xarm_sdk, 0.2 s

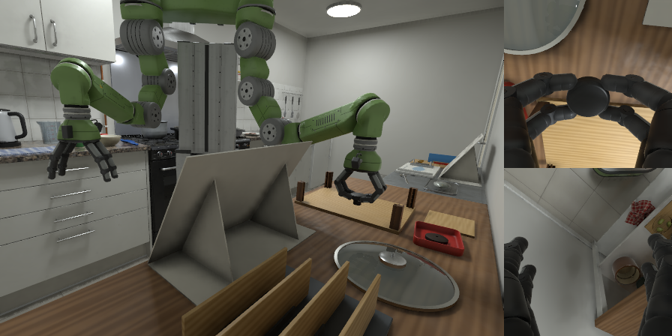R 383 -251 1000, 0 0 -100, 0 100 0, 126, tips 18 -74 147, 18 74 147, -18 74 147, -18 -74 147. L 357 515 952, 0 1 -100, -60 -80 -1, 21, tips 18 19 129, 18 -18 128, -18 -19 128, -18 19 128. Base. Camera 1051 209 1192, -98 0 -22, -1 100 4
right.set_servo_cartesian([382.9, -251.3, 1000.3, 180.0, 0.0, 180.0])
right.set_gripper_position(850)
right.move_thumb(18.4, -73.8, 146.7)
right.move_index(18.4, 73.7, 146.7)
right.move_middle(-18.4, 73.7, 146.7)
right.move_ring(-18.4, -73.6, 146.7)
left.set_servo_cartesian([357.3, 515.4, 951.8, -179.6, 0.0, -36.6])
left.set_gripper_position(143)
left.move_thumb(18.2, 19.0, 128.7)
left.move_index(18.4, -18.3, 128.2)
left.move_middle(-18.4, -18.8, 128.0)
left.move_ring(-18.4, 18.9, 128.5)
base.move(0.0, 0.0, 0.0)

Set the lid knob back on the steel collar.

right.set_servo_cartesian([383.2, -251.1, 1000.2, 180.0, 0.0, 180.0])
left.set_servo_cartesian([412.3, 520.6, 963.5, -179.9, 0.0, -38.9])
left.set_gripper_position(46)
left.move_thumb(18.3, 11.3, 124.9)
left.move_index(18.4, -5.0, 121.3)
left.move_middle(-18.4, -5.0, 121.1)
left.move_ring(-18.4, 5.1, 121.0)
base.move(-0.2, 0.0, 0.0)
